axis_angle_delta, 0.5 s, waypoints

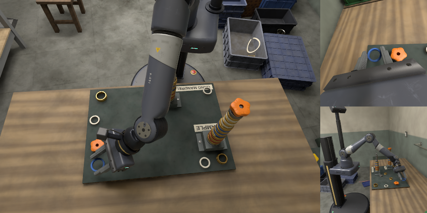R 727 -153 68, 41 -66 -64, -85 -53 0, 41. Base. Camera 820 31 674, -47 -5 -88, -18 98 4

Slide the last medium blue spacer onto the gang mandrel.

position: -11.3 7.3 13.7; rotation: -0.01 0.04 1.00 7.0; gripper: 3.0
base: 0.0 0.0 0.0
